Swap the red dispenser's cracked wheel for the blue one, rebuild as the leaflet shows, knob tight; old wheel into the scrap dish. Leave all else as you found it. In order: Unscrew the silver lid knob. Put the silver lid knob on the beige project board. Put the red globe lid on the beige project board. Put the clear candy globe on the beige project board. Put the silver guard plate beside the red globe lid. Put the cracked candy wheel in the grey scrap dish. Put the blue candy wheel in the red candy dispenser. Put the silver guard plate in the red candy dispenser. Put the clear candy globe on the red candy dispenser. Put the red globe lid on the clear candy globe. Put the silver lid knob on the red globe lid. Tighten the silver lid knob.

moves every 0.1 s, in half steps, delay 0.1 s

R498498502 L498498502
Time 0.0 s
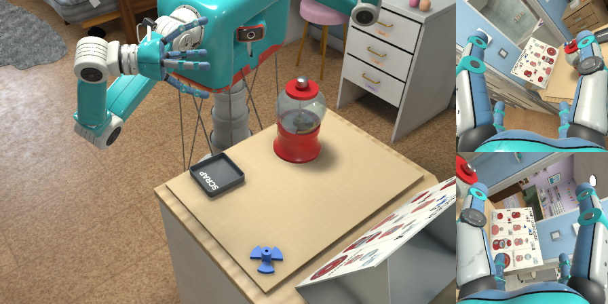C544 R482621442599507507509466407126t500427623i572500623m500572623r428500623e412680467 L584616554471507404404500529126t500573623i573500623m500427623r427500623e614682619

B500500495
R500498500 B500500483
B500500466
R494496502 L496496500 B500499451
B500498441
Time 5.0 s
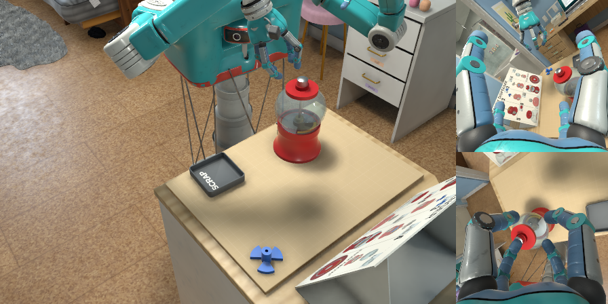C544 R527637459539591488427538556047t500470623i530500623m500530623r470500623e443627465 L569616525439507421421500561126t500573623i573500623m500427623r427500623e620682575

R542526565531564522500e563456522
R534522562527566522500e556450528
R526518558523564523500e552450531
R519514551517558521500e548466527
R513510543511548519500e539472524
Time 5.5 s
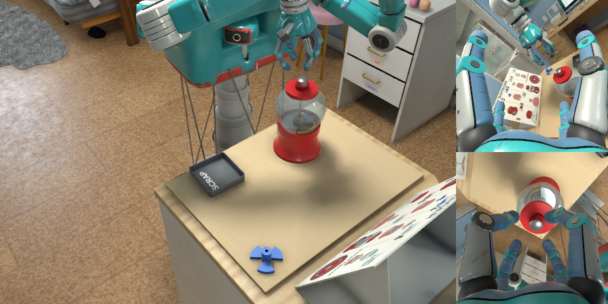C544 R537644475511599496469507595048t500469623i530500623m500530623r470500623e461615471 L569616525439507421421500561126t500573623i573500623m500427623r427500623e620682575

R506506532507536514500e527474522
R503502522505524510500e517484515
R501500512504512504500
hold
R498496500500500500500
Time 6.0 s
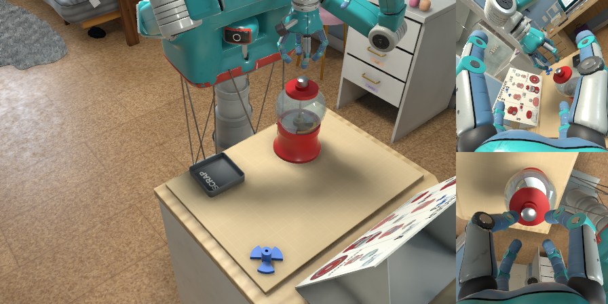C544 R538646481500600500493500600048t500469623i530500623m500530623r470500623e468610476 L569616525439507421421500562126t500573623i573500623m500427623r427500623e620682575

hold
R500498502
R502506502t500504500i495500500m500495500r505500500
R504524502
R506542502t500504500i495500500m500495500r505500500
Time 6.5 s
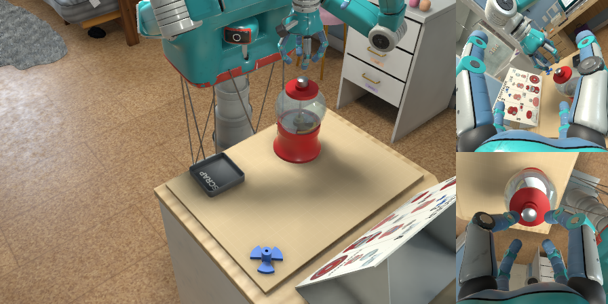C544 R538648481500600500493500600044t500471623i529500623m500529623r471500623e468610476 L569616525439507421421500562126t500573623i573500623m500427623r427500623e620682575

R508552500i496500499m500496499r504500499
R506552500t500513495i481500492m500481492r519500492
R502542502t500502500i495500499m500495499r505500499
R500528502t500510496i485500494m500485494r515500494
R500514502t500494503i509500504m500510504r491500504
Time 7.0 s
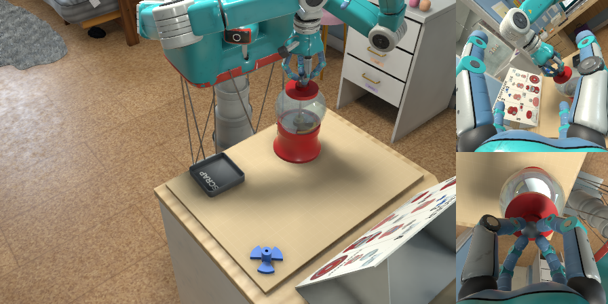C544 R540659481500600500493500600023t500480621i517500619m500516620r484500620e468616473 L569616525439507421421500562126t500573623i573500623m500427623r427500623e620682575

Ri511500505m500511504r489500504
Rt500492503i512500505m500514504r487500504
Rt500496501i514500506m500506501r492500502
Rt500505500i510500505m500495500r504500500
Ri501500501m500494500r506500500
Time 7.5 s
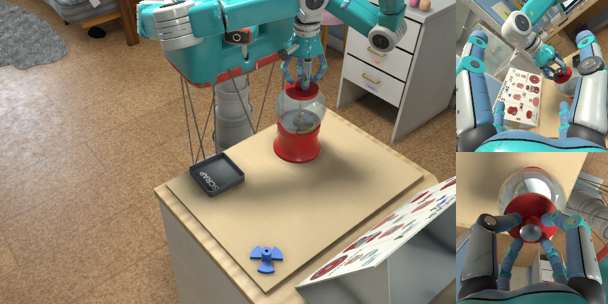C544 R540662482500600500493500600040t500473624i527500624m500527623r473500624e468617473 L569616525439507421421500562126t500573623i573500623m500427623r427500623e620682575

R498496502498498500500i498500499
Rt500506500i498500499m500494500r506500500
R500496502500492500500t500501500m500494500r506500500
R500496502500480500500m500494500r506500500
R500496504500460500500m500494499r506500499
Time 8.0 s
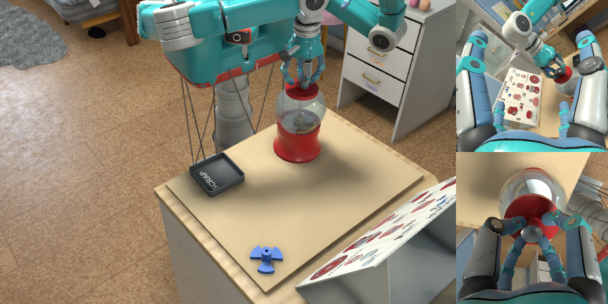C544 R540662481500600500488500599025t500480624i526500623m500518624r482500624e468617473 L569616525439507421421500562126t500573623i573500623m500427623r427500623e620682575

R498496504500428500500m500499499r506500499
R498498502500402502500t500507497i493500497m500492496r507500496
R498498500498394502500t500514493i483500493m500483491r516500491
R498498500498392502500t500520490i475500488m500474484r524500485
R498496500498392502500t500516492i482500492m500476486r520500488
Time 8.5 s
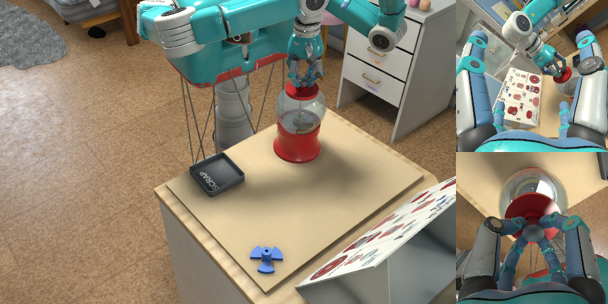C544 R540662482500600500421500561022t500481623i521500621m500516623r486500622e469620472 L569616525439507421421500562126t500573623i573500623m500427623r427500623e620682575

R500496500500392502500t500516492i482500492m500475486r521500488
R500496500500394502500t500518491i480500490m500473483r523500486
R500496500498392500500t500519489i477500487m500471480r525500483e496490502
R502496500498392500500
R502496500498392500500m500470480
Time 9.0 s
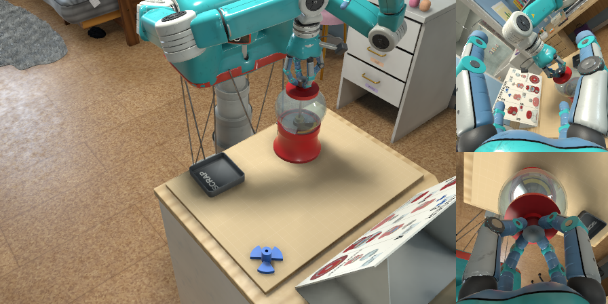C544 R539662482500600500407500464020t500482623i520500621m500516623r486500622e469623471 L569616525439507421421500562126t500573623i573500623m500427623r427500623e620682575

R504494502500392500500m500471480e502508498
R504494502500392500500e498492502
R504494504498392500500
R504494504498392500500
R504494506500392502500e502498502
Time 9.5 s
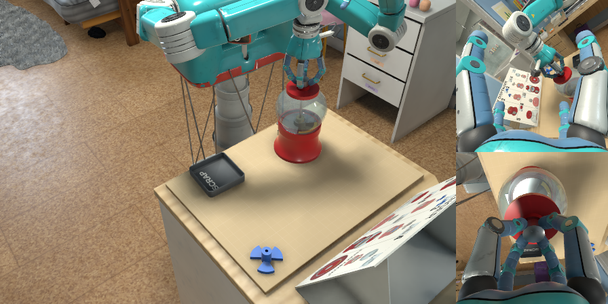C544 R539662481500600500481500402020t500483622i520500621m500516623r486500622e469623471 L569616525439507421421500562126t500573623i573500623m500427623r427500623e620682575

R502494508500392502500e500488504
R502494508500392500500e502494502
R502496508500392500500
R500496508500390500500e502494502
R500496508500390502500e500494502
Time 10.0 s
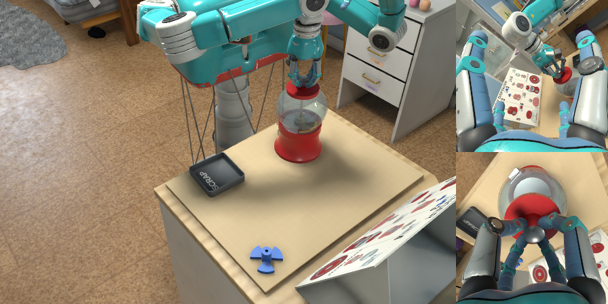C544 R540662481500600500574500432020t500483622i520500621m500516623r486500622e470623471 L569616524439507421421500562126t500573623i573500623m500427623r427500623e620682575

R500496508500392502500e504502500
R498496508500408502500e504508498
R498496508500450500500i478501487r525501484
R498496508500484500500i478501487r525501484
Ri478501487r525501484
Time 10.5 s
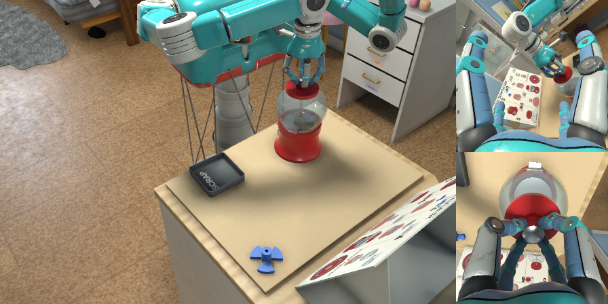C544 R540662481500600500600500499020t500483622i520500621m500516623r486500622e470623471 L569616524439507421421500562126t500573623i573500623m500427623r427500623e620682575

Rt500518490i478501488r525501484
Rt500511495i486501494m500481490r516501492
Rt500502499i497500499m500496499r503500499
R498496508500502500500t500499500i501500500m500501500r499500500
Rt500498500i502500500m500502500r498500500
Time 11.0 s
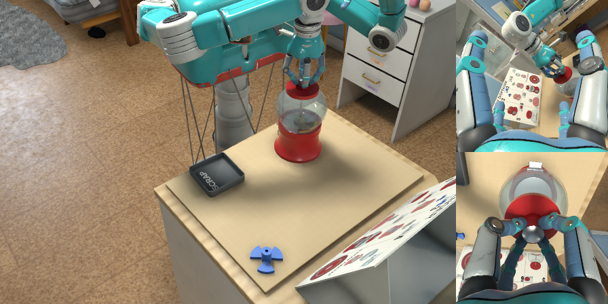C544 R540662481500600499600500499022t500482623i520500621m500517624r484500623e470623471 L569616524439507421421500562126t500573623i573500623m500427623r427500623e620682575

R496496508502508500500t500496500i504500500m500503499r498500499
R498496508502520500500t500496500i504500500m500503499r498500499
R498498504500542500500i501500500
R498498502500574498500i498500500r500500499
R498496502500596498500i496500500r501500499
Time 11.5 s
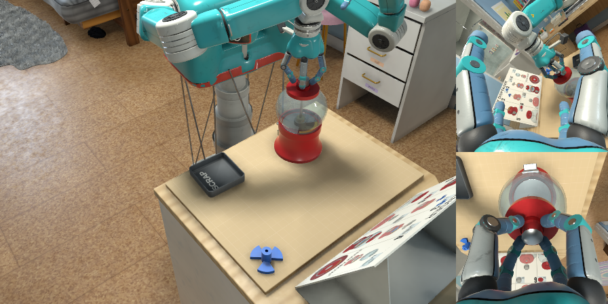C544 R540662481500600500597500475031t500477623i524500621m500522623r479500623e470623471 L569616525439507421421500562126t500573623i573500623m500427623r427500623e620682575

R500496502502604498500i497500500r501500499
R500496502502606498500m500499500
R498496502500608498500e494480506
R498496502500608498500m500500499r499500500
R498496502500606498500i501500500m500502500r497500501
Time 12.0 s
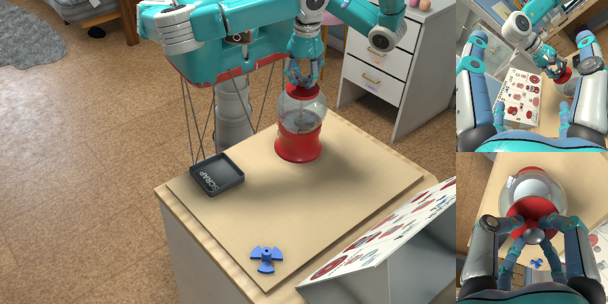C544 R540661482500600500532500405032t500477623i521500622m500522623r480500622e469619472 L569616525439507421421500562126t500573623i573500623m500427623r427500623e620682575

R498498502500606498500
R498498502502606498500r498500500
R500498502502606498500i499500500r499500500e496480508
R500496500500608498500
R498494500500606498500i498500499
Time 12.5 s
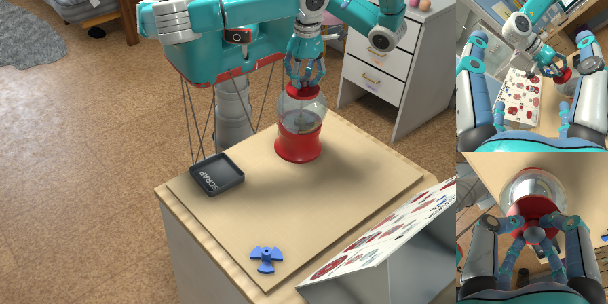C544 R540662482500600500437500423033t500477623i522500622m500524623r478500623e468614474 L569616525439507421421500562126t500573623i573500623m500427623r427500623e620682575

R498496502500606498500
R498498502500606498500
R498498504500606498500
R500496502500608498500e497478512
R500496502500606498500
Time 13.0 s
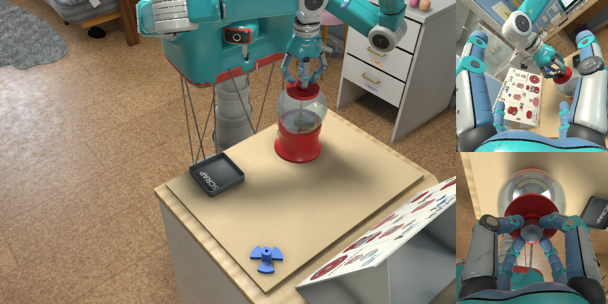C544 R540662481500600500401500512033t500477623i521500621m500524623r478500623e467610476 L569616525439507421421500562126t500573623i573500623m500427623r427500623e620682575

R500496502500606498500i499500500
R498496502502606498500
R498496502502606498500e499476516
R500498502500608498500t500499500i502500501m500501500r498500500
R500496502500608498500
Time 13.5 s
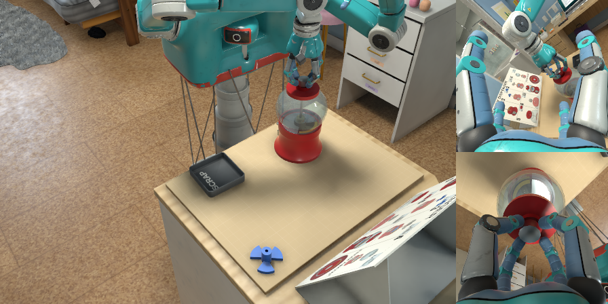C544 R540661481500600500458500591033t500477623i520500621m500524623r478500623e467604480 L569616525439507421421500562126t500573623i573500623m500427623r427500623e620682575

R500496502502606498500i503500501
R498498502502606498500t500499500i503500501
R500498502500606498500
R500496502500606498500e505472524
R500496502500606498500
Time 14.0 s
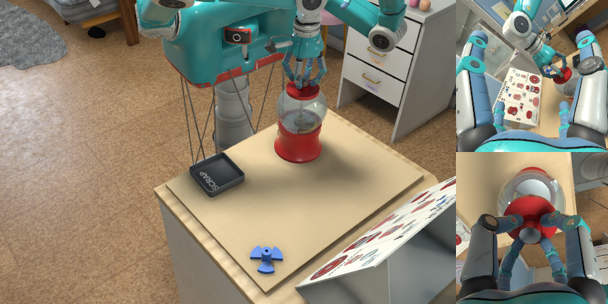C544 R540662482500600500555500584036t500476623i524500623m500525623r476500623e467598484 L569616525439507421421500562126t500573623i573500623m500427623r427500623e620682575

R498496502502588498500
R498498502502548500500
R498496502500514500500
hold
hold
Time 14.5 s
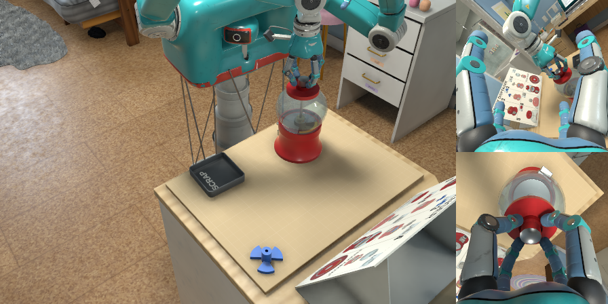C544 R540661482500600500589500546036t500475623i524500623m500525623r476500623e468593488 L569616525439507421421500562126t500573623i573500623m500427623r427500623e620682575

R500498500
Rt500502501i499500501m500497500r502500501
Rt500504501i496500501m500495500r504500501
Rt500504500m500495500r504500500
R498498502500498500500t500506500i494500500m500494500r506500500
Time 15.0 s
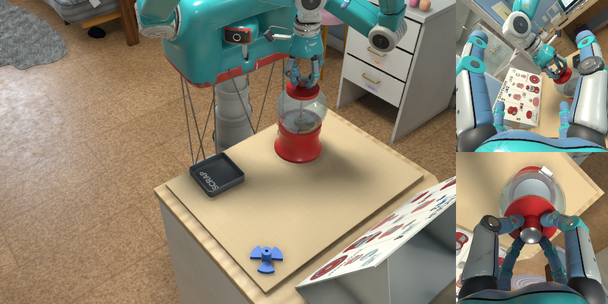C544 R540661481500600500589500546031t500478624i523500624m500522623r478500624e468594488 L569616525439507421421500562126t500573623i573500623m500427623r427500623e620682575

R498498502500496500500t500506500i494500500m500494500r506500500
R498496502500486500500t500505500i494500500m500494500r501500500
R498496504500474500500t500500499i494500499m500499499
R500498504498446502500t500500499i493500499
R500498502498416502500t500508497i491500496m500488495r513500495
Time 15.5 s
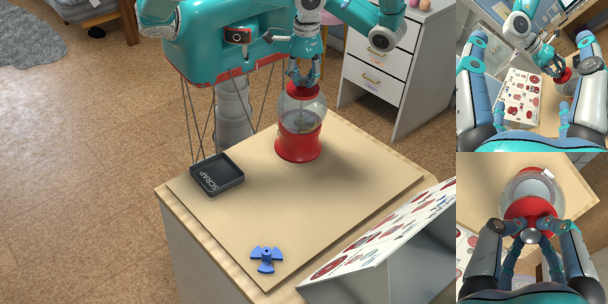C544 R540661482500600500580500560024t500482624i516500624m500519624r478500624e468594487 L569616525439507421421500562126t500573623i573500623m500427623r427500623e620682575

R500496500500402502500t500516493i483500491m500479490r524500489
R500496500500398500500t500518491i481500488m500477488r526500486
R500496502498398500500r524500487
R500496504498398500500t500519490i478500486m499476487r526500485
R500496504498396502500t500521488i476500484m499474484r529500483
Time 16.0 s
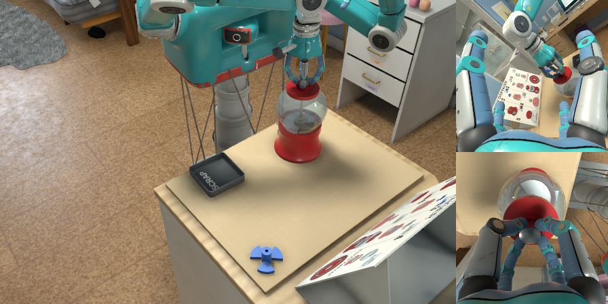C544 R540662481500600500500500600020t500483623i514500623m500516623r480500624e467600482 L569616525439507421421500562126t500573623i573500623m500427623r427500623e620682575

R502496504498396502500t500522487i474500482m499472482r531500480e503516490
R502496506498398502500m499472483
R500496506500398502500i474499482m499472483r530499481
R500496508500396502500i474499482m499473483r530499481
R500496508498396502500
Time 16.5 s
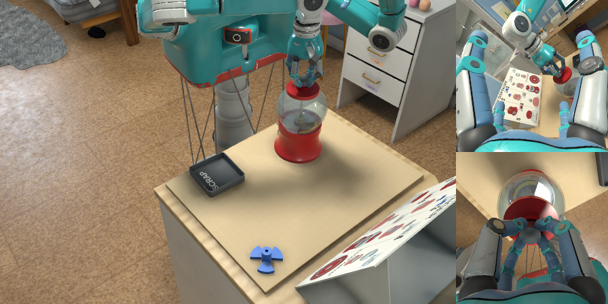C544 R540662481500600500418500557020t500483623i514500623m500516623r481500623e467606478 L569616524439507421421500562126t500573623i573500623m500427623r427500623e620682575

R500496508498398502500
R500496508500398502500
R498496508500398502500i474499482m499473483r530499481
R498496508498398502500i473499482m499473483r530499481e502512494
R498496508498396502500i473499482m499473483r530499481e502508496
